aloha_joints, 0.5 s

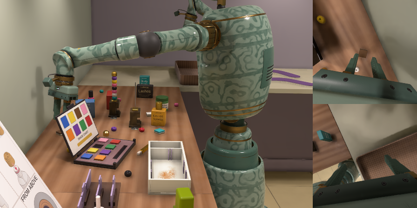R joints 84 68 -46 133 141 -131 90, 409 -280 238, 25 9 -97, 34 -94 0, 110. L joints 103 82 -106 64 113 -86 87, 425 701 60, 3 17 -99, 98 -19 0, 38. Torso joints 255. Base. Camera -485 1662 499, 46 -84 -28, -88 -48 2
[1.799, 1.431, -1.857, 1.110, 1.972, -1.501, 1.525, 0.35, 1.467, 1.188, -0.800, 2.326, 2.469, -2.283, 1.571, 1.00, 0.255, 0.000, 0.000, 0.000]

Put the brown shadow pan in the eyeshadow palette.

[1.780, 1.429, -1.862, 1.104, 1.968, -1.470, 1.513, 0.35, 1.468, 1.188, -0.800, 2.325, 2.469, -2.283, 1.571, 1.00, 0.255, 0.000, 0.000, 0.000]
